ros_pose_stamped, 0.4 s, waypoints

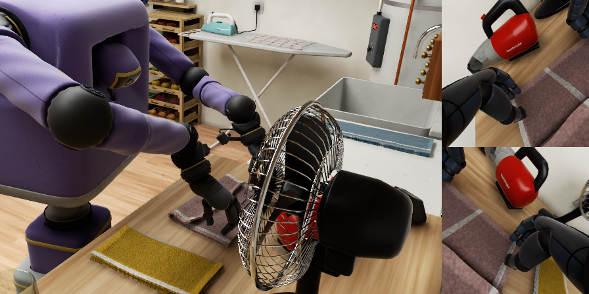R 477 -161 32, -3 1 -100, 94 -33 -3, 27, tips 17 19 106, 26 61 106, 7 61 106. L 545 16 34, -4 0 -100, -93 37 4, 27, tips 17 -19 106, 26 -62 107, 7 -62 107. Camera 653 -940 580, -20 89 -42, 97 24 4
right_pose: {position: {x: 0.4772, y: -0.1606, z: 0.0316}, orientation: {x: -0.817, y: -0.577, z: 0.011, w: 0.012}}
right_gripper: {position: 0.0272}
right_thumb: {thumb_x: 0.0171, thumb_y: 0.0186, thumb_z: 0.1056}
right_index: {index_x: 0.0263, index_y: 0.0614, index_z: 0.1063}
right_middle: {middle_x: 0.0072, middle_y: 0.0614, middle_z: 0.1063}
left_pose: {position: {x: 0.5449, y: 0.0159, z: 0.0339}, orientation: {x: 0.560, y: -0.828, z: -0.011, w: 0.017}}
left_gripper: {position: 0.0270}
left_thumb: {thumb_x: 0.0168, thumb_y: -0.0189, thumb_z: 0.1057}
left_index: {index_x: 0.0263, index_y: -0.0615, index_z: 0.1065}
left_middle: {middle_x: 0.0072, middle_y: -0.0615, middle_z: 0.1065}

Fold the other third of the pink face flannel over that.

right_pose: {position: {x: 0.4935, y: -0.1671, z: 0.0178}, orientation: {x: -0.824, y: -0.566, z: 0.005, w: -0.004}}
right_thumb: {thumb_x: 0.0171, thumb_y: 0.0187, thumb_z: 0.1056}
right_index: {index_x: 0.0263, index_y: 0.0621, index_z: 0.1064}
right_middle: {middle_x: 0.0072, middle_y: 0.0612, middle_z: 0.1063}
left_pose: {position: {x: 0.5609, y: 0.0100, z: 0.0207}, orientation: {x: 0.568, y: -0.823, z: 0.003, w: 0.004}}
left_thumb: {thumb_x: 0.0170, thumb_y: -0.0184, thumb_z: 0.1058}
left_index: {index_x: 0.0263, index_y: -0.0620, index_z: 0.1065}
left_middle: {middle_x: 0.0072, middle_y: -0.0616, middle_z: 0.1066}
